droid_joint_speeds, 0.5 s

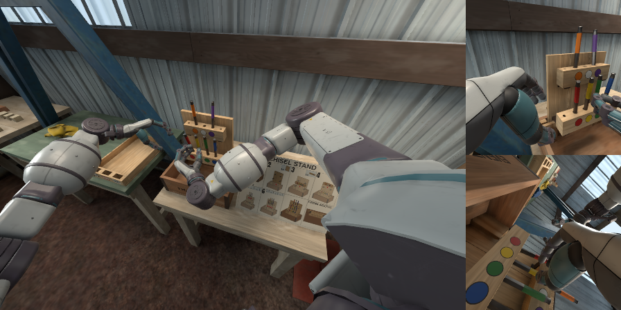R joints 84 42 -114 120 -32 -95 19, 668 -175 250, 73 -68 8, 69 73 -1, 18, tips 21 39 153, 30 77 155, 5 78 154. L joints 73 19 -56 59 114 -60 -34, 810 -77 260, -30 -56 -77, -53 77 -36, 69, tips 21 -13 153, 30 -102 154, 6 -103 154. Torso joints 551. Base. Head -32 44. Camera 122 -43 735, 61 -38 -69, -53 -85 0

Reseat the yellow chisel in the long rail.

[-0.02, -0.02, -0.01, -0.05, 0.00, -0.01, 0.03, 0.85, 0.000, 0.000, 0.000, 0.000, 0.000, 0.000, 0.000, 0.000, 0.000, 0.00, 0.00, 0.00, 0.00, 0.00, 0.00, 0.00, 0.42, 0.000, 0.000, 0.000, 0.000, 0.000, 0.000, 0.000, 0.000, 0.000, 0.000, 0.000, 0.000, 0.000, 0.00, 0.00]
